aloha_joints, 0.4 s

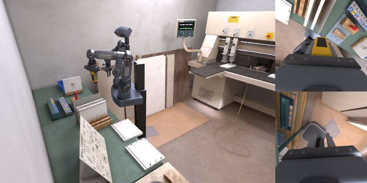R joints 24 -17 -34 132 -26 47 1, 151 -417 157, 0 0 -100, -71 -71 0, 34. L joints 16 -2 21 85 -11 100 48, 363 286 408, -4 -16 -99, 72 -69 9, 42. Torso joints 577. Base. Camera 397 1768 946, -26 -86 -43, -96 29 -1
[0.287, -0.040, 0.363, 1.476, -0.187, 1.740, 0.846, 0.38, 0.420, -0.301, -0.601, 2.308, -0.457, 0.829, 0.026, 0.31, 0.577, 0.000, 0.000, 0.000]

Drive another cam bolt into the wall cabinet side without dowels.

[0.084, 0.135, 0.489, 1.456, -0.255, 1.690, 1.275, 0.29, 0.421, -0.302, -0.602, 2.309, -0.458, 0.829, 0.025, 0.31, 0.577, 0.000, 0.000, 0.000]
